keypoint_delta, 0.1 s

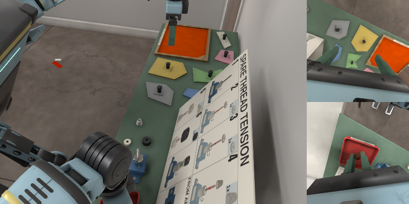R -70 569 239, 1 100 1, -45 0 89, 18. L 74 422 786, 0 100 0, 6 0 100, 110. Camera 602, 2 69 72, 100 -3 0

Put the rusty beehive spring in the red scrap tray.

R500511500496500507503500493 L500500500
